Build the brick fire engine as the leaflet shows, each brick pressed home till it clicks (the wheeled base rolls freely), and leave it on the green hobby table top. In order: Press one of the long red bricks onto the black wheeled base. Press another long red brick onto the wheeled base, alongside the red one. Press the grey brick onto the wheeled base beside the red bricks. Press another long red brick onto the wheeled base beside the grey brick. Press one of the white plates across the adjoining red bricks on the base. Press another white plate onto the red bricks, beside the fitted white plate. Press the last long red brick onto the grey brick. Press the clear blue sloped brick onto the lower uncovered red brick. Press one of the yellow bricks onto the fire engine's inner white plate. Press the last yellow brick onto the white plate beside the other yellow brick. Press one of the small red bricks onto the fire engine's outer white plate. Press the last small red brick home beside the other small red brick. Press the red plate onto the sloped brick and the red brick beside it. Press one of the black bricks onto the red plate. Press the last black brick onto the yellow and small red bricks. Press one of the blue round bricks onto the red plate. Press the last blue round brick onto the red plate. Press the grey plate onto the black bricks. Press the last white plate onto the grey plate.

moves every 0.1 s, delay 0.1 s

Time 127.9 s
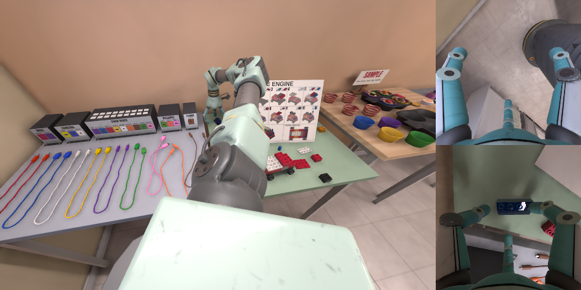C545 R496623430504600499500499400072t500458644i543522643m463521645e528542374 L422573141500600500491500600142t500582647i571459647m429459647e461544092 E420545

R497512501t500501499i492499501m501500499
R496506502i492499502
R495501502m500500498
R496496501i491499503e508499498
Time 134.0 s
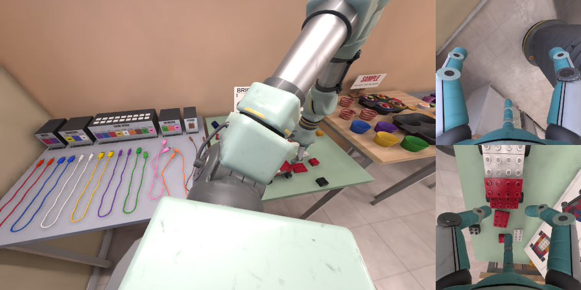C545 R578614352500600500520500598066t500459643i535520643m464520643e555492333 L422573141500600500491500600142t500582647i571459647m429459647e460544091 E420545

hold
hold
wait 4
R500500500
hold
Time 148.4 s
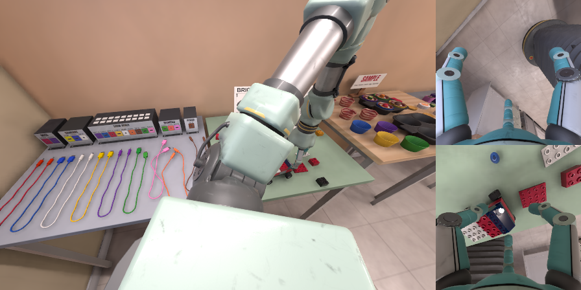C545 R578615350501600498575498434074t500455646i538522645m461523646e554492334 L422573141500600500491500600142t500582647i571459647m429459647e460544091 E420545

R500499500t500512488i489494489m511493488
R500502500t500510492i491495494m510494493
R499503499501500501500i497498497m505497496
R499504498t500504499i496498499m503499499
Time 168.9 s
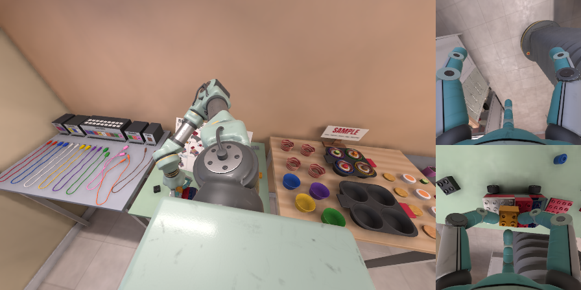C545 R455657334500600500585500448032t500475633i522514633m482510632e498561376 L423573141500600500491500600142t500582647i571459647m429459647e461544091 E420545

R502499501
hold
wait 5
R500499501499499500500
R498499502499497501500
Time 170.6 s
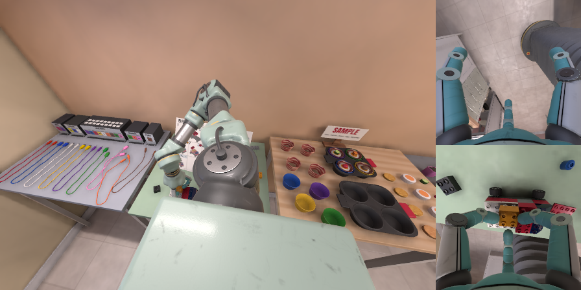C545 R454660335498600499587501452032t500475633i522514633m482510632e498561376 L423573141500600500491500600142t500582647i571459647m429459647e461544091 E420545

R501502500
R502502500
R502502500
hold
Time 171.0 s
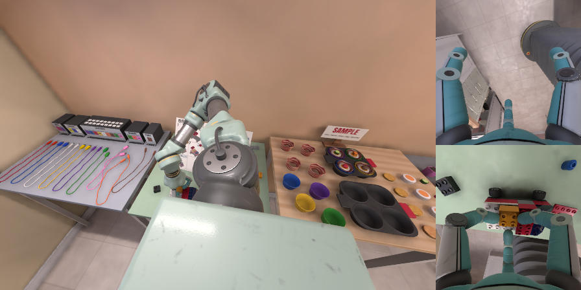C545 R454661335498600499587501452032t500475633i522514633m482510632e497562376 L423573141500600500491500600142t500582647i571459647m429459647e461544091 E420545

hold
hold
hold
hold
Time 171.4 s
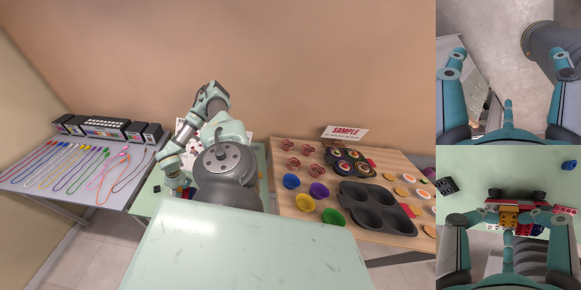C545 R454661335498600499587501451032t500475633i522514633m482510632e497562376 L423573141500600500491500600142t500582647i571459647m429459647e461544091 E420545

Rt500501499i499498499
R501498499t500500501i499500500
R501496500t500498500i501501500m499501500
R500494500t500497500i503502500m497502500
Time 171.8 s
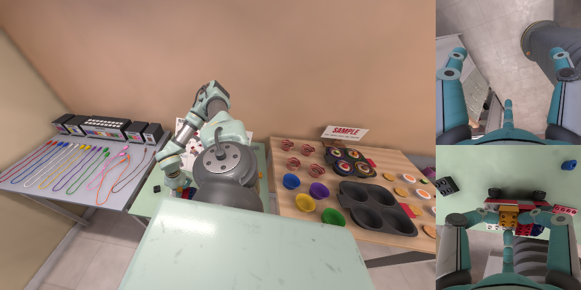C545 R455661335498600499587501452032t500474633i522514633m482510632e497562376 L423573141500600500491500600142t500582647i571459647m429459647e461544091 E420545

R500492500i503501500m495503500
R501492499t500506500i496496500m503498501
R501493500t500514500i490493500m509495501
Rt500513500i489493500m510495501
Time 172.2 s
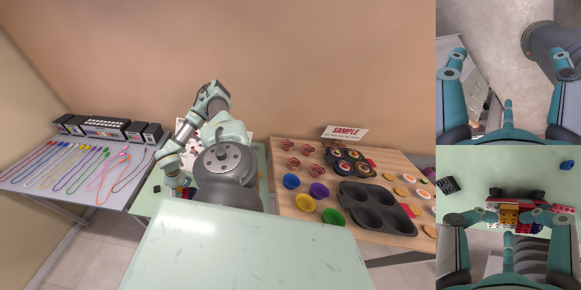C545 R455659335498600499587501452032t500476633i522513633m481511632e499561376 L423573141500600500491500600142t500582647i571459647m429459647e461544091 E420545

R500498502t500510499i490494499m505498500
R501499502501499499500t500502499i495497499m504498499
R501499503t500502500i496498500
R501499503t500500499i498499498m503498498
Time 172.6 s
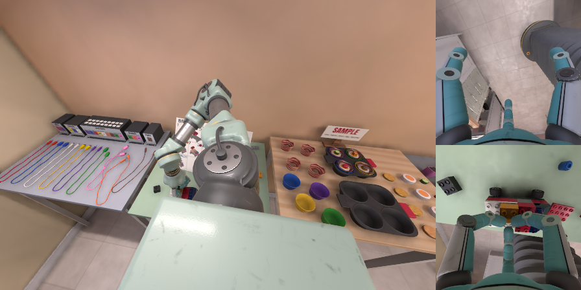C545 R454658336499600499588501452010t500487632i511506633m489507633e499561376 L423573141500600500491500600142t500582647i571459647m429459647e461544091 E420545

R501499503501500499500t500504497i493496495m507496495
R501499503t500501499i498499499m501499499
R501499502t500503498i496497498m504498498
Rt500500502i502502503m498501503
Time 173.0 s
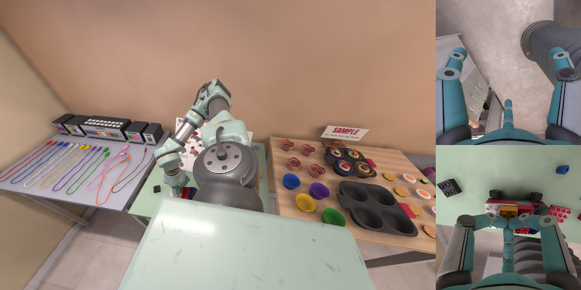C545 R455658337500600500588500452003t500489631i507504630m492504630e499561376 L423573141500600500491500600142t500582647i571459647m429459647e461544091 E420545

R501501501t500500501i499500500m501500500
R501503500t500499502i502502502m498501502
R501507500i502501501
R501511500
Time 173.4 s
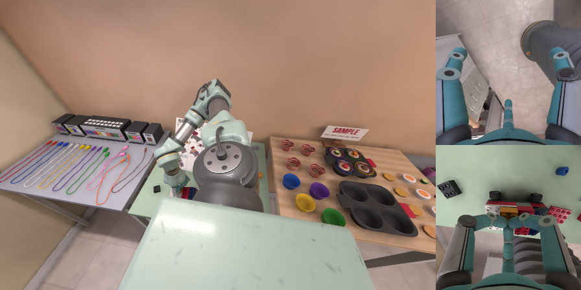C545 R455659337500600500588500452004t500489632i508505632m492505632e498561376 L423573141500600500491500600142t500582647i571459647m429459647e461544091 E420545

R501514500
R502517500
R503516501i502501503
R503517501t500497503i503502503
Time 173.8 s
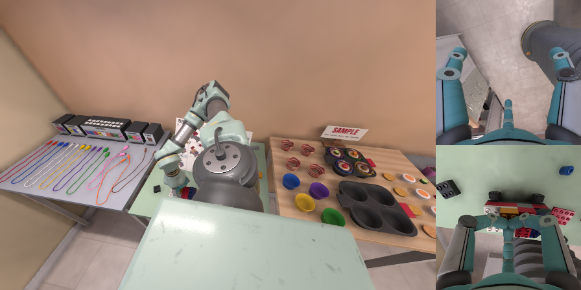C545 R453661338499600501588501452001t500491629i508504629m493504629e496562376 L422573141500600500491500600142t500582647i571459647m429459647e461544092 E420545

Rt500499502i500500502m500500502
R504516502t500502501i497499500m503498500
Rt500505500i493497498m507496498
Rt500506499i491496496m509495496
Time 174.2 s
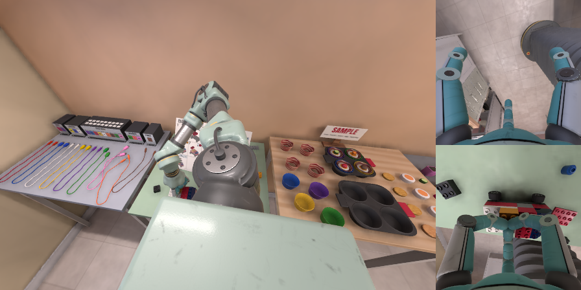C545 R453662338499600501588502452000t500492627i507503627m493504627e496562377 L422573141500600500491500600142t500582647i571459647m429459647e460544092 E420545

hold
R505513502
R505508502
R505502502i492496497
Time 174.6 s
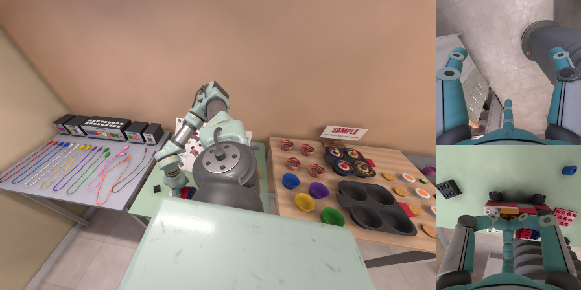C545 R453662338498600501588502452000t500492627i507503627m493503627e496562377 L422573141500600500491500600142t500582647i571459647m429459647e460544092 E420545

R504500502
R503498502t500504499m508496496
R503494502t500502500i496498498m505498498
R503488502500501499500t500496502i502502501m498502501
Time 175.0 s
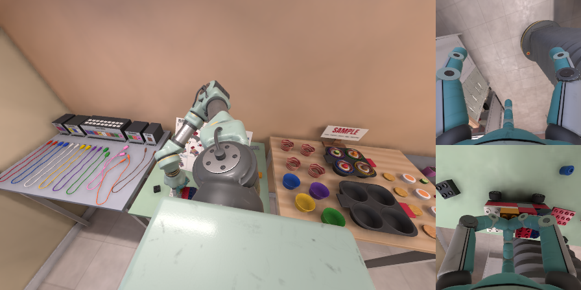C545 R454661337499600500588501452000t500493629i506503629m494503629e498562376 L422573141500600500491500600142t500582647i571459647m429459647e461544091 E420545

R506482504500503500500t500485503i514508503m486508503
R511477509500506500500t500478504i519512503m479512503
R522466519500512500500t500478507i525515512m475515512
R532454529500519500500t500473513i524514514m476514514
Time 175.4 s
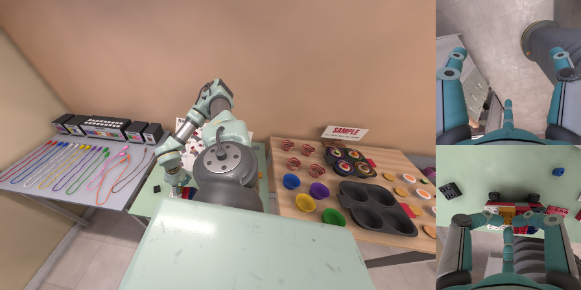C545 R457655339500600500586500449033t500475634i520512633m479512633e506559376 L423573141500600500491500600142t500582647i571459647m429459647e461544091 E420545

R543443539500525500500i517510511
R549439545500529500500i510506505m491505505e597487480
R553437549500531500500t500496502i504502502
R554437549500531500500
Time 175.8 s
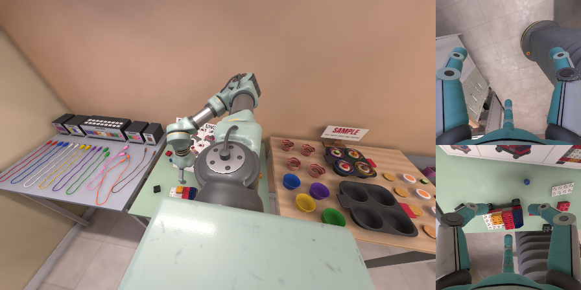C545 R470637352500600500568501426080t500452647i541524646m459524646e537553371 L423573141500600500491500600142t500582647i571459647m429459647e461544091 E420545

R555436550500532499500
R554436550500532499500e557487466
R554438550500532499500
R553442549500531500500
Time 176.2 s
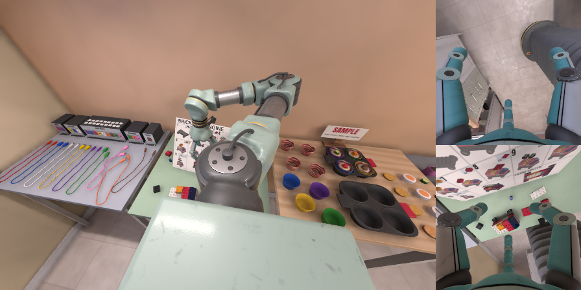C545 R487616369500600500536500407082t500451647i542524647m458524647e559549359 L422573141500600500491500600142t500582647i571459647m429459647e460544091 E420545

R551454546500529499500
R545467541500526499500
R533482530500520499500
R522492520500513500500e506498494
